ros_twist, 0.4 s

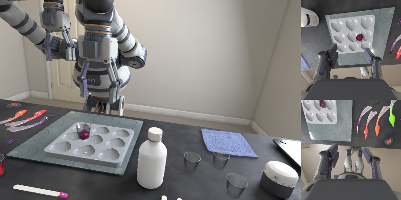R 340 -3 222, 10 12 -99, 2 -99 -12, 71. L 512 214 158, 0 0 -100, -9 -100 0, 76. Camera 951 395 307, -94 -9 -32, -12 99 9

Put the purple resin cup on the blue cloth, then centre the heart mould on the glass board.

right_twist: {linear: {x: 0.003, y: -0.012, z: -0.005}, angular: {x: 0.03, y: 0.00, z: -0.01}}
right_gripper: {position: 0.071}
left_twist: {linear: {x: 0.011, y: -0.086, z: -0.102}, angular: {x: 0.00, y: 0.00, z: 0.00}}
left_gripper: {position: 0.076}
